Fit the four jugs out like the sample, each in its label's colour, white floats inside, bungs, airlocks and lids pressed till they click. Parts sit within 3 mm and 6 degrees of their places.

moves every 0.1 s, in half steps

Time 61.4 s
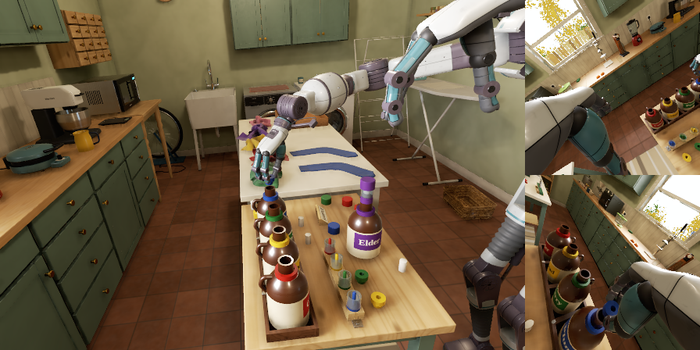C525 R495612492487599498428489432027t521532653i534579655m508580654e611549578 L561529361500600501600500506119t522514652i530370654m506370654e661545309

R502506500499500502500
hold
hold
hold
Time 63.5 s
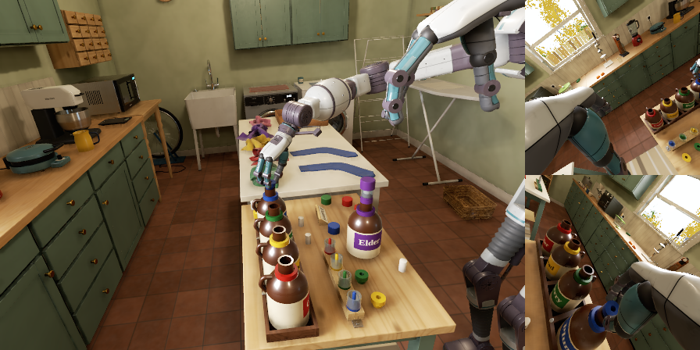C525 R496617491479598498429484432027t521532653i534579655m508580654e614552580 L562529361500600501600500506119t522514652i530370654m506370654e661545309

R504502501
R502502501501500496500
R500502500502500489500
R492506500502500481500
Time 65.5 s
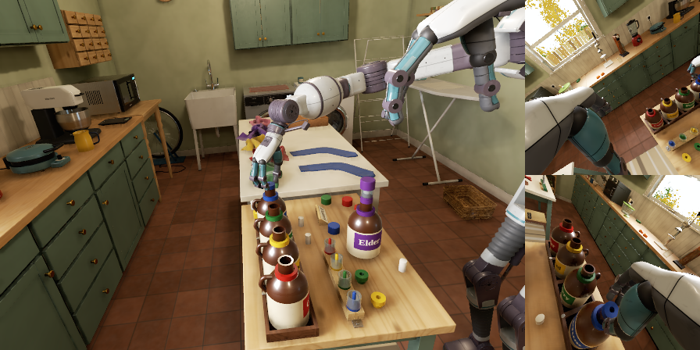C525 R495617491500600500427500431039t521527653i534586655m508587655e607550571 L562529361500600501600500506119t522514652i530370654m506370654e661545309

R506476509499500502500t501500500i499503500m501502500
R516486517i500499500
R526494525498500500500e519492539
R524506525m500499500
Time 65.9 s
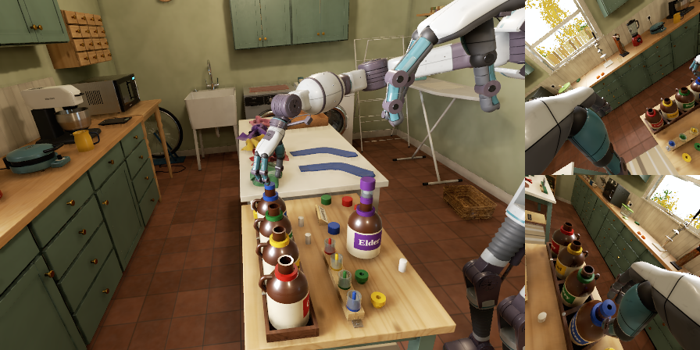C525 R498614494499600500427499431041t521527653i534589655m509589655e610548576 L562529361500600501600500506119t522514652i530370654m506370654e661545309

R519512518t500501500
R510522508
R502528501
R500534500
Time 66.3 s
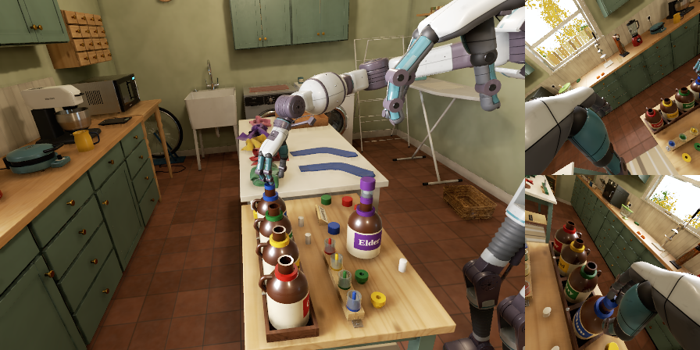C525 R500615496498600499427498432039t522528653i534587655m509587654e612549579 L562529361500600501600500506119t522514652i530370654m506370654e661545309

R502540501i500501500
R502540501i500502500m500502501
R502534501
R502510501i500503501m500503501
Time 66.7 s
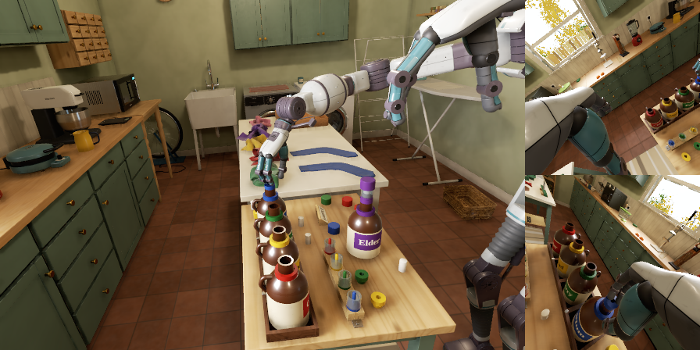C525 R500616496497600497427495432038t522528653i533586653m509587653e612550579 L562529361500600501600500506119t522514652i530370654m506370654e661545309

R502486501i501503502
R500482502
Ri501501501m500501501
R500490500i500499500m500499500
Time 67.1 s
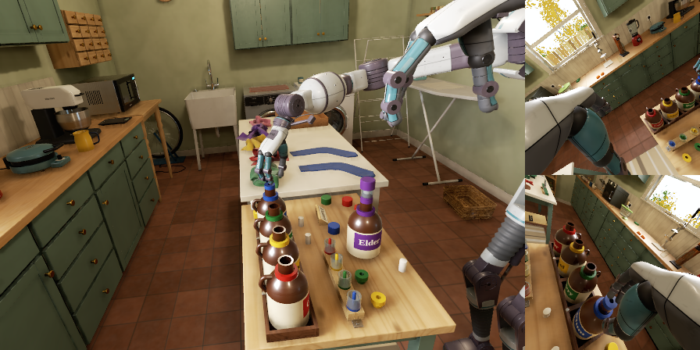C525 R500614497499600499427498432042t522528653i534590655m509590655e612549580 L561529361500600501600500506119t522514652i530370654m506370654e660545309

hold
hold
R507486503t500496500i500503499m500503500e502484510
R520472506500502500500t500494500i500506499m500506500
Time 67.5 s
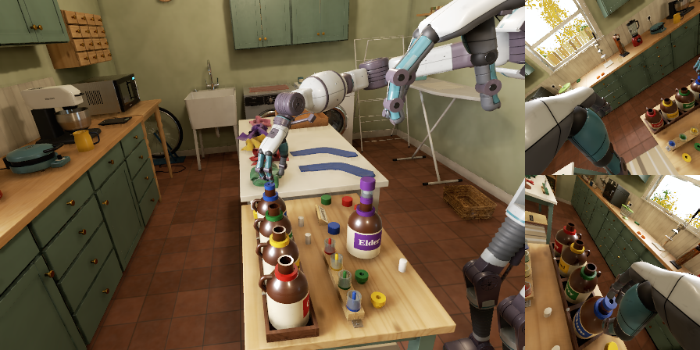C525 R501613497499600499427499431041t522527653i534589655m509589655e612547580 L562529361500600501600500506119t522514652i530370654m506370654e661545309

R546470512
R574488518500504500500
R596512525
R603526528500506498500e560500574
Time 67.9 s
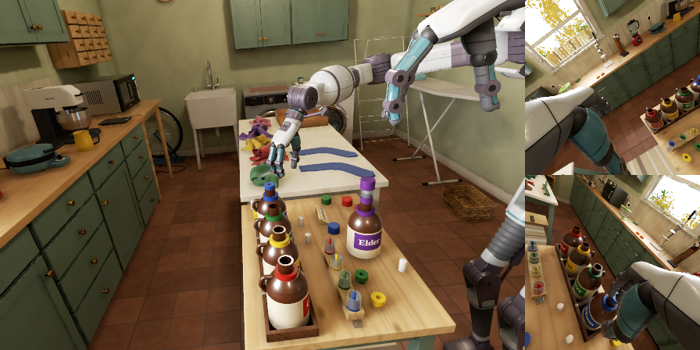C525 R514609500498600500426498433052t521522653i534595654m509595655e619545591 L562529361500600501600500506119t522514652i530370654m506370654e661545309

R605540529500506498500e561502570
R605546527500506498500e562506566
R604554525500506498500e563512559
R602554526500506498500
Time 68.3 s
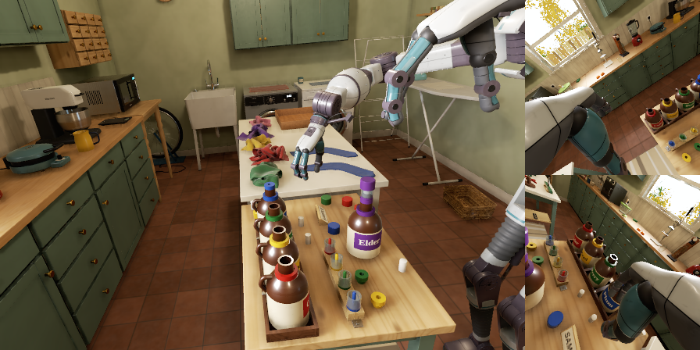C525 R535618505498600500423498437052t521522653i534595654m509595655e632546605 L562529361500600501600500506119t522514652i530370654m506370654e661545309

R598554525500506498500
R598558527500506498500
R596562525500506498500
R594564526500506498500
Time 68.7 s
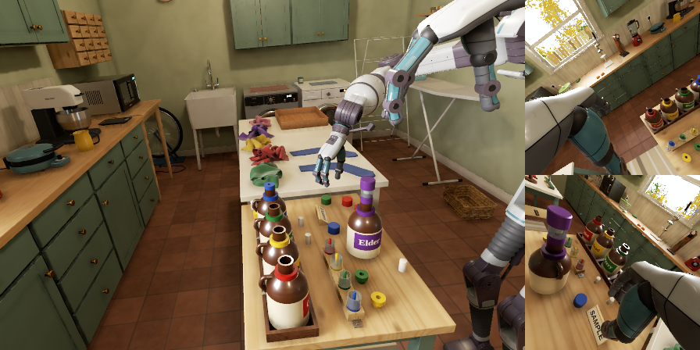C525 R555629510499600499420498440052t521522653i534595654m509595655e645550614 L562529361500600501600500506119t522514652i530370654m506370654e661545309

R594566524500506498500e555512533
R593568522500506500500e554512529
R587572521500506500500
R578572519
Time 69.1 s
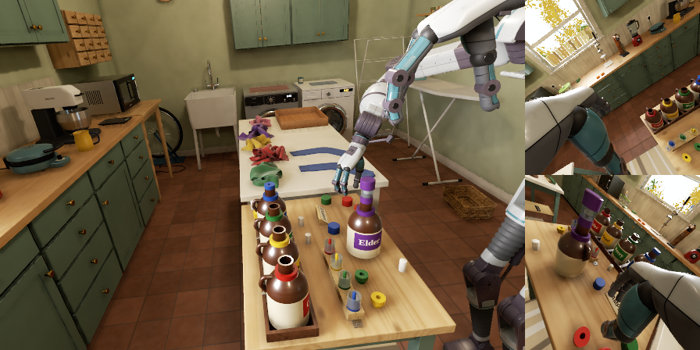C525 R573643514498600499417498444052t521522653i534595654m509595655e657553620 L562529361500600501600500506119t522514652i530370654m506370654e661545309

R559564515500502498500
R539548509500502498500
R519532504
R509520502
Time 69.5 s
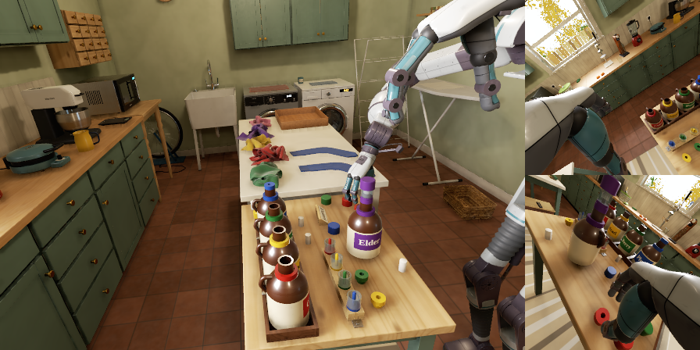C525 R583654516499600499417499445052t521522653i534595654m509595655e662556622 L562529361500600501600500506119t522514652i530370654m506370654e661545309

hold
R500504500
hold
hold
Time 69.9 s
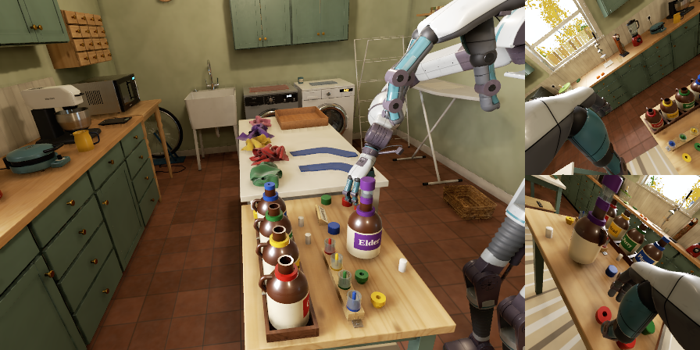C525 R583655516500600499417499445052t521522653i534595654m509595655e662557621 L562529361500600501600500506119t522514652i530370654m506370654e661545309

hold
R500518502t500503500i500499500m500498500
R502536501t500506500i500496500m500495500
R502546501m500495500
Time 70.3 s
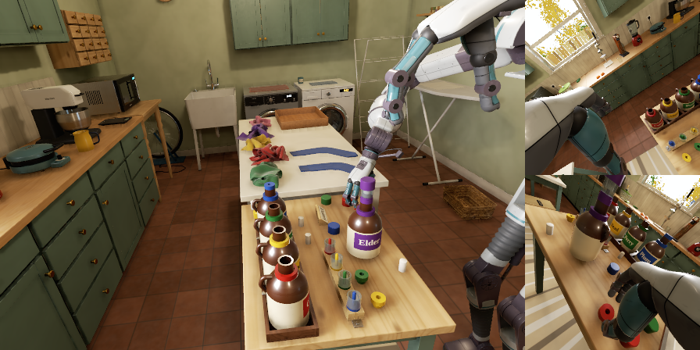C525 R583659517500600499417499445046t522526653i534593654m509592655e662558621 L562529361500600501600500506119t522514652i530370654m506370654e661545309

R500538500500500502500t500504500i500496500m500495500
R498528500t500503500i500496500m500495500
R500518500t500503500i500496500m500495500
R500508500i500496500m500495500
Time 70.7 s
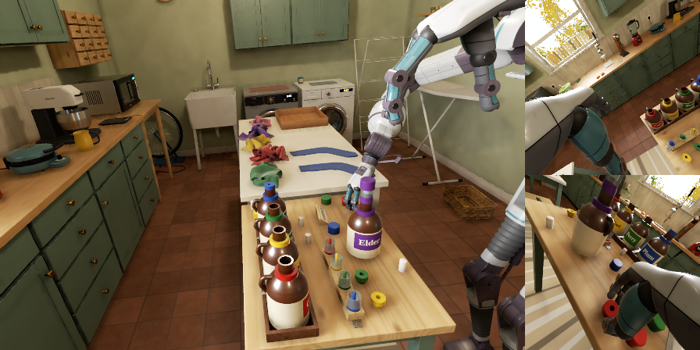C525 R583664517499600499417499445037t522529653i534588654m509586655e662562620 L562529361500600501600500506119t522514652i530370654m506370654e661545309

Rt500503500i500496500m500495500
Rt500503500i500496500m500495500
Rt500503500i500496500m500495500
Rt500499500i500496500m500500499
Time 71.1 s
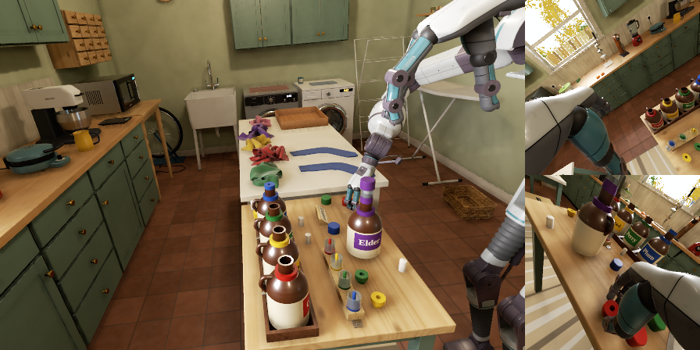C525 R583665517499600499417499445031t522531653i534584654m509581655e662562620 L562529361500600501600500506119t522514652i530370654m506370654e661545309

Rt499500500i500501500m500499499
Rt500509498i499498499m500495498
Rt501518496i499494499m500491498
Ri499493499
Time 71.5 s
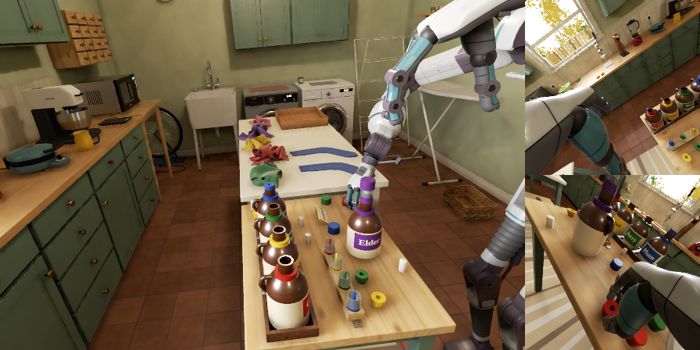C525 R583665517499600499417499445029t522533653i534583654m509581654e662562620 L562529361500600501600500506119t522514652i530370654m506370654e661545309

Rt501516496i499492498m500492497
Rt501517496m499491497
R498490499e492490502
R495472495
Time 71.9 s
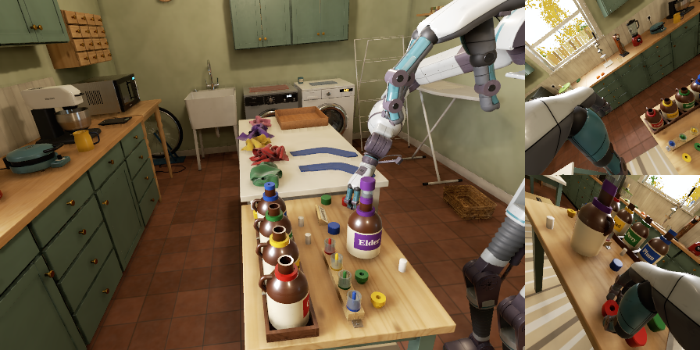C525 R583664517499600499417499445028t522533653i534582654m508580654e661561620 L562529361500600501600500506119t522514652i530370654m506370654e661545309

R478454483
R457442465t501516496m500492497
R438440446500500502500t501517496
R427442435t501516496
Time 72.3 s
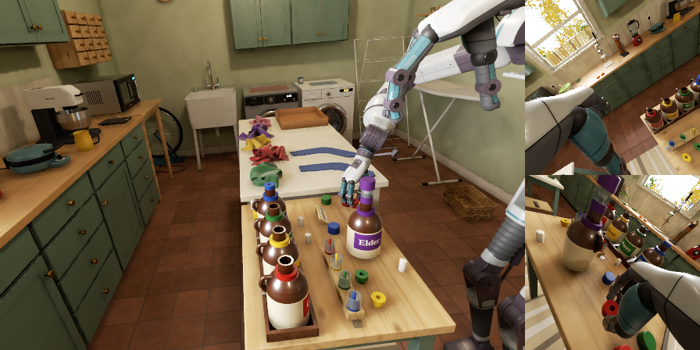C525 R574652509498600499417498445028t522532653i534582654m508580654e655560617 L562529361500600501600500506119t522514652i530370654m506370654e660545309

R424446429500500502500
R426446427500500502500e429502449
R430448426501500504500e430500444
R429448422e429500440
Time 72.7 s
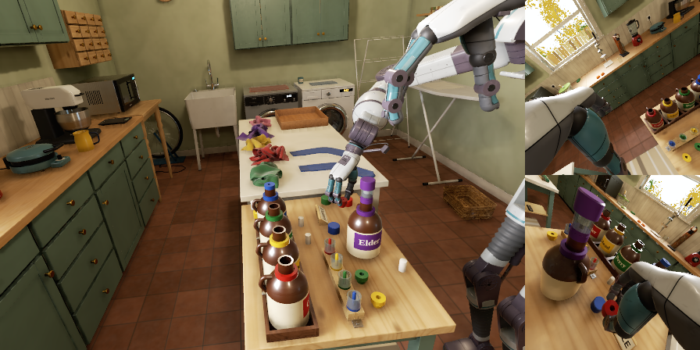C525 R558641494497600500417497445028t522532653i534582654m508580654e641560607 L562529361500600501600500506119t522514652i530370654m506370654e660545309

R430452420499500504500e432504436
R432456417499500504500e433504433
R433454415t501517496e435500431
R435456414501500504500e436498427
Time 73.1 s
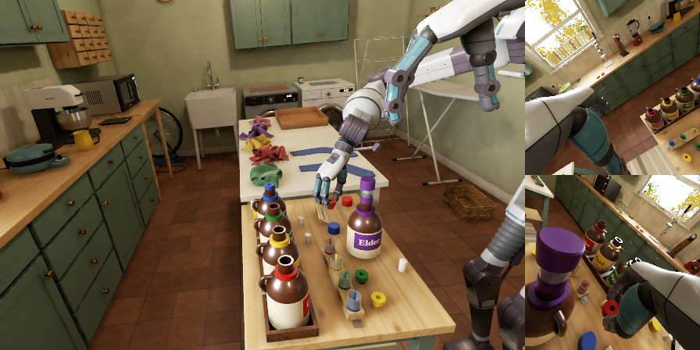C525 R544632477495600499417496445028t522532653i534582654m508580654e627561594 L562529361500600501600500506119t522514652i530370654m506370654e661545309

R439458413501500506500e439498424
R439456412499500506500t501516496e441496421
R442458409499500504500t501518495i499492498m500491497e444494416
R442460407499500504500t501517496i499493498m500492497e447492414
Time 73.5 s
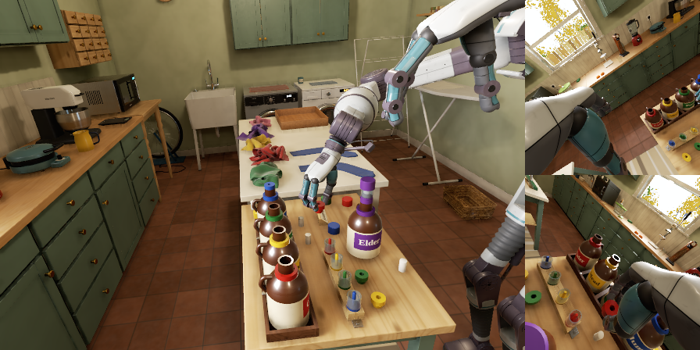C525 R532624459493600499417494445028t522533653i534582654m509580655e614560577 L562529361500600501600500506119t522514652i530370654m506370654e660545309

R443460404499500506500t501518495i499492498m500491497e450490409
R445464404t501520495i499491498m500490497e454492408
R449466403501500504500t501523494i499489498m500489496e458492405
R448464401499500506500e461488402
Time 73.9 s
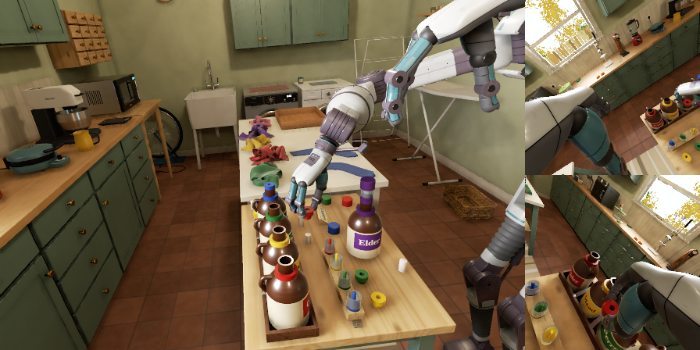C525 R520616440490600499417492445028t522533653i534583655m509580655e604558558 L562529361500600501600500506119t522514652i530370654m506370654e661545309

R452468400t501522494i498489497e466486399
R454470398e469486394
R455474395501500504500e475486391
R459480394501500506500e480488388
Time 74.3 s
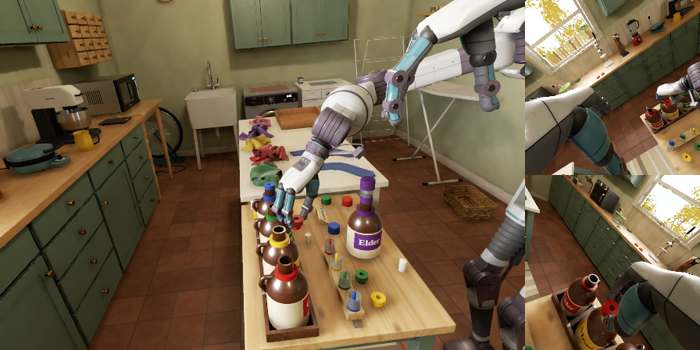C525 R511610419489599500417490445028t522533653i534582654m509580655e597554537 L562529361500600501600500506119t522514652i530370654m506370654e661545309

R461486394e486488386
R465492393499500504500e493490382
R473506408499500504500e500498395
R482516432e507504423
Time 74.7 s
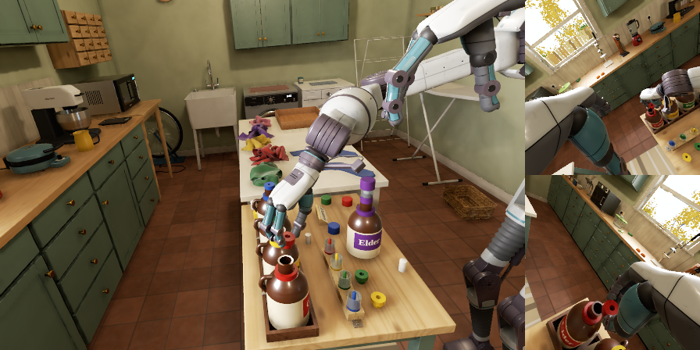C525 R504609399487599500417489445028t522533653i534582654m509580655e595552513 L562529361500600501600500506119t522514652i530370654m506370654e660545309

R490522463
R494520485
R498514499
hold
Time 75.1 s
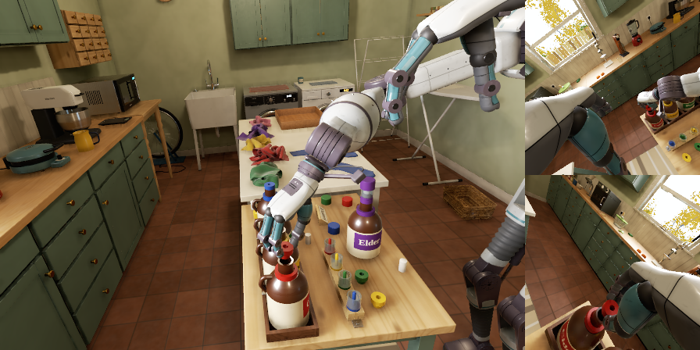C525 R503613396486599499417488445028t522533653i534582654m509580655e596554506 L562529361500600501600500506119t522514652i530370654m506370654e661545309

hold
hold
R500502500
hold
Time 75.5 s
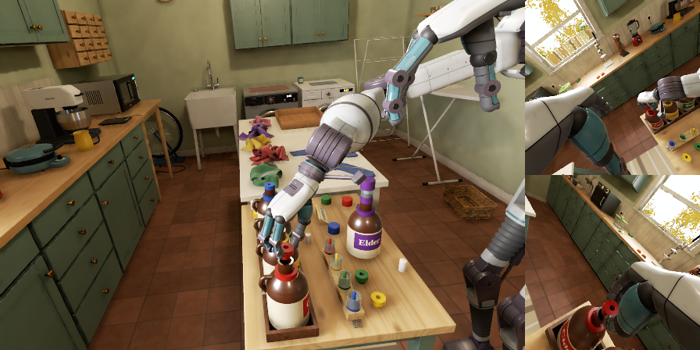C525 R503613396486599499418488445028t522533653i534582654m509580655e596554506 L562529361500600501600500506119t522514652i530370654m506370654e661545309

hold
hold
R502508500501500504500
R501516498501500506500
R501520498
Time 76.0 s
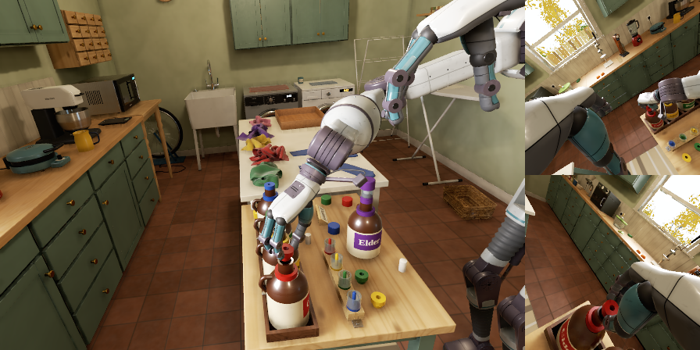C525 R503615396484599500418487445028t522533653i534582654m509580655e597555507 L562529361500600501600500506119t522514652i530370654m506370654e661545309

R500512500500502502500
R500506502501502506500
R502506501501500512500
R502504500501500512500
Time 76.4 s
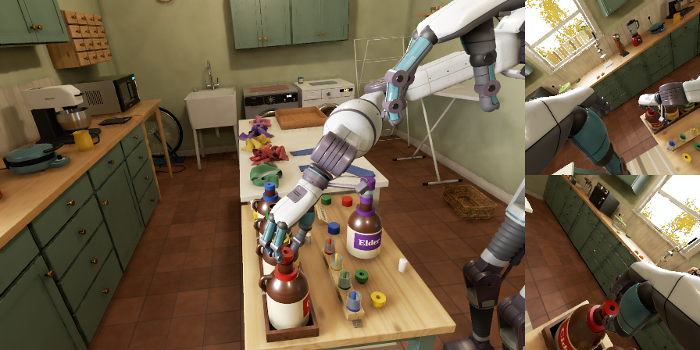C525 R503617396480598501418483445028t522533653i534582654m509580655e597557507 L562529361500600501600500506119t522514652i530370654m506370654e661545309

R504504499500500508500
R504502499501500504500
R506504501
R504502499499500496500
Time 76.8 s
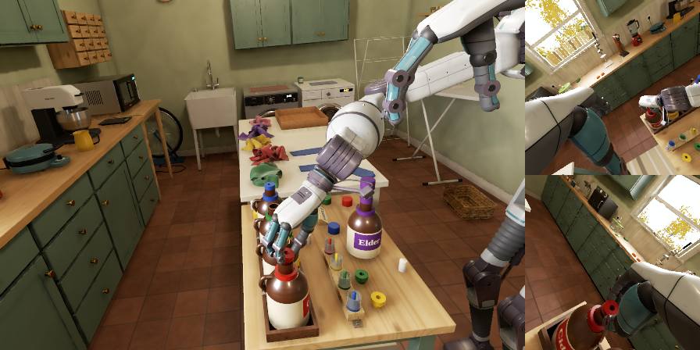C525 R504617396476597501419480445028t522533653i534582654m509580655e597558508 L562529361500600501600500506119t522514652i530370654m506370654e661545309

R498504500500500492500
R492504500500500482500
R488504501500500475500e497480468
R490502500499500480500e499484476
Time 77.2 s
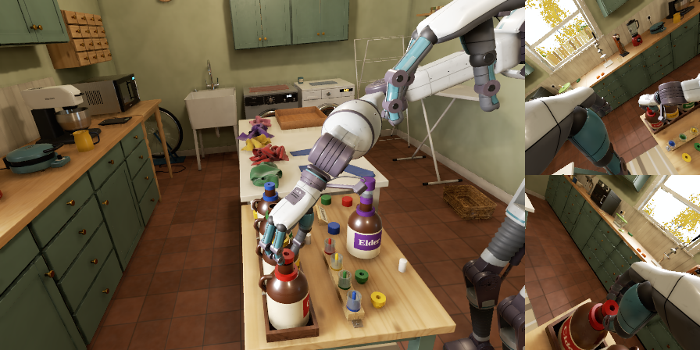C525 R503618396487599501417489445028t522533653i534582654m509580655e597556505 L562529361500600501600500506119t522514652i530370654m506370654e661545309

Re500492490
hold
hold
hold
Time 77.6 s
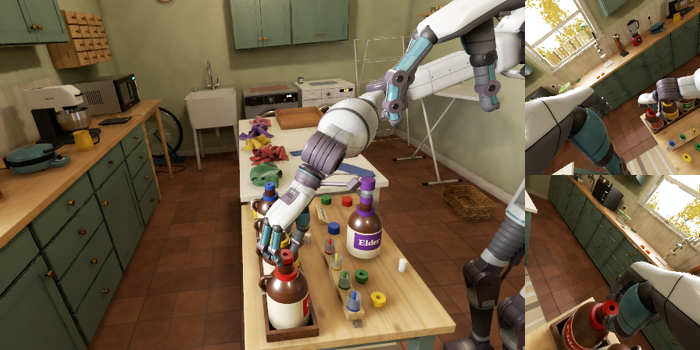C525 R503618396490600500417492445028t522533653i534582654m509580655e597555503 L562529361500600501600500506119t522514652i530370654m506370654e661545309

R496504499499500494500t501511498i500495499m499494498
R494508499499500486500t500499500i500499500m500499500
R494506499i500501500m500501500
hold
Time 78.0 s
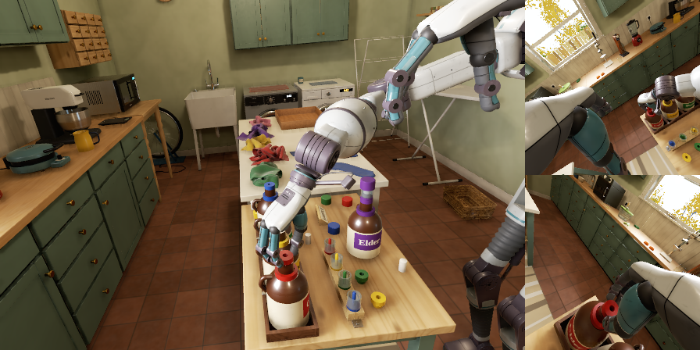C525 R502619396497600500416497445031t522530653i534583655m509581655e597555500 L562529361500600501600500506119t522514652i530370654m506370654e661545309

R500502500t500501500i500502500m500502500
R500500502500500500500t500500499
R500490500t500496500i500505500m500506500
R500480500t500495500m500507500
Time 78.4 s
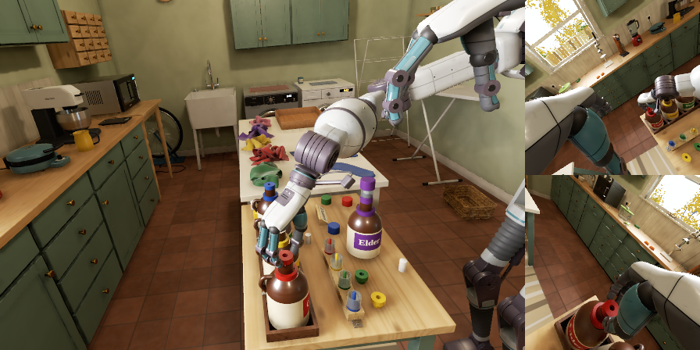C525 R502618396497600500416497445037t522529653i534587655m509585655e597554500 L562529361500600501600500506119t522514652i530370654m506370654e660545309

R502472500499500496500t500497500m500505499
R507476504499500494500
R519484512t500501500
R529496520i500499500
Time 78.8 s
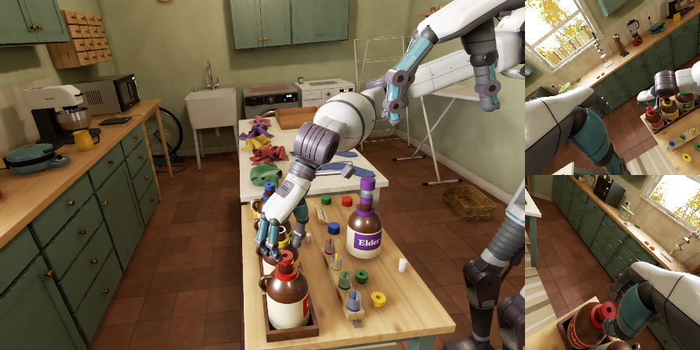C525 R504614397499600499416499445041t522527653i534589655m509588654e596553503 L562529361500600501600500506119t522514652i530370654m506370654e661545309

R529506520e497504542
R522514513e498504529
R510520506
R504528501
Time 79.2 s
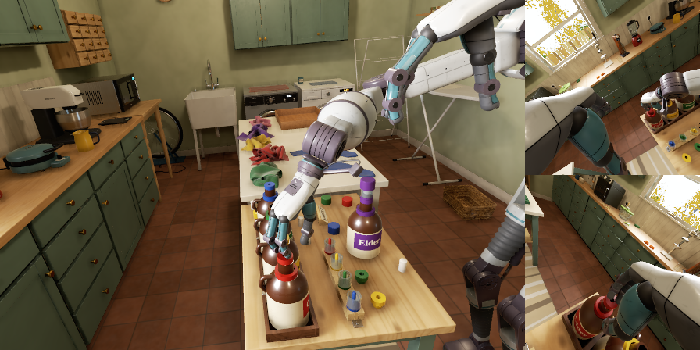C525 R508616400499600499416498445040t522527653i534588654m509588654e596554509 L562529361500600501600500506119t522514652i530370654m506370654e661545309

R500532500i500501500
R500540500
R500538502i500502501m500501502
R500532502
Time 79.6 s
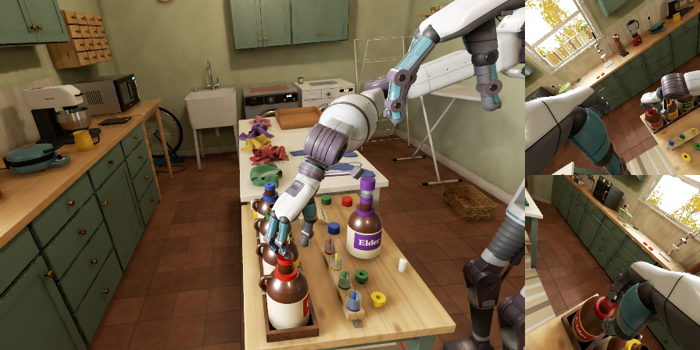C525 R508616399497600497416495445039t522527653i533587653m509587653e597555510 L563529361500600501600500506119t522514652i530370654m506370654e661545309

R500510502m500502502
R500486500i501503502
R500482500
hold
